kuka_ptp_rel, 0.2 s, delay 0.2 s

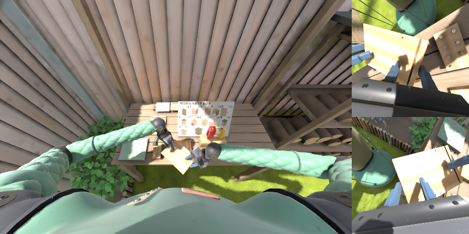R joints 30 56 -82 132 48 -48 -61, 368 -87 872, -3 56 -83, 74 57 36, 48. L joints 33 40 -69 118 65 -80 26, 472 41 870, -26 -30 -92, 61 68 -40, 48. Torso joints 891. Base. Head 0 52. Camera 136 -1 1643, 61 0 -79, 0 -100 0

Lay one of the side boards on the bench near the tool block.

R: PTP_REL {A1 2.41, A2 3.13, A3 -1.68, A4 -2.01, A5 9.12, A6 0.85, A7 -12.55}
R: GRIP(44.5)
L: PTP_REL {A1 -1.44, A2 -2.96, A3 -0.11, A4 -0.61, A5 -3.67, A6 0.49, A7 6.53}
L: GRIP(44.8)
